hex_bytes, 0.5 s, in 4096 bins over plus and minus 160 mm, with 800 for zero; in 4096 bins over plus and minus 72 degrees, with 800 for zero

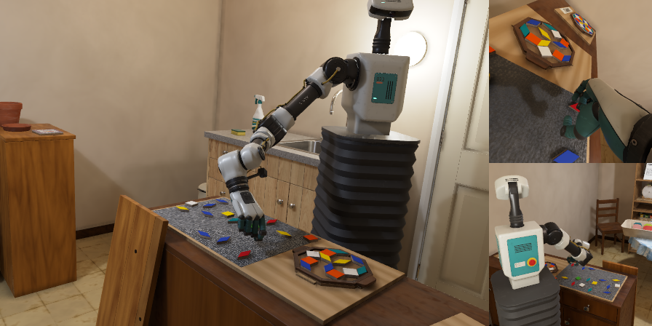R 49 449 1051, 0 100 0, 54 0 -84, 21, tips 17 22 107, 17 72 108, 6 43 74, -10 41 65, -22 39 59. Base. Camera 496, 1 21 98, 100 -7 0

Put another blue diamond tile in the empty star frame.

6014BF8F07FD80484FC7B800800800800800800800800800800800800800800800800800800
